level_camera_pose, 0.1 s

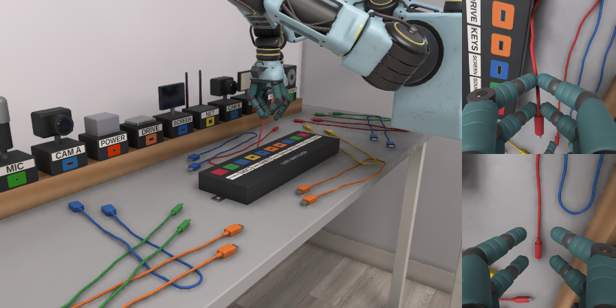R 125 307 1292, 1 100 2, -91 0 42, 24, tips 19 -20 131, 19 20 131, -19 20 131, -19 -20 131. L 93 258 1113, 0 100 0, -90 0 45, 0, tips 19 4 130, 19 -9 129, -19 -9 129, -19 9 129. Base. Camera 369, 0 32 95, 100 0 0
R531577573501600502409500542024t500500500i500500500m500500500r500500500 L523565528500600500410500545000t500500500i500500500m500500500r500500500 B500500500

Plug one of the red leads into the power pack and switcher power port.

R531586573503600507410500544025 Lt500497499i500505498m500517491r500483491
